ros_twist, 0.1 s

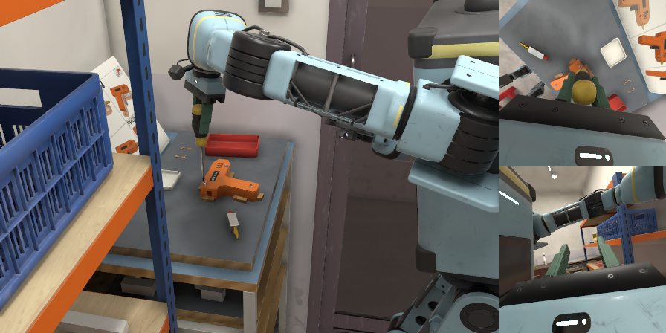R 259 10 1135, 6 87 48, 100 -9 3, 52. L 573 65 1074, 10 14 -98, 83 -56 1, 29. Base. Camera 16 989 1571, 37 -79 -49, -91 -42 0

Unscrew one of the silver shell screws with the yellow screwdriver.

right_twist: {linear: {x: 0.000, y: 0.000, z: 0.000}, angular: {x: 0.00, y: 0.00, z: 0.00}}
right_gripper: {position: 0.052}
left_twist: {linear: {x: -0.003, y: 0.003, z: 0.003}, angular: {x: 0.01, y: 0.00, z: 2.22}}
left_gripper: {position: 0.000}
cmd_vel: {linear: {x: 0.000, y: 0.000}, angular: {z: 0.00}}
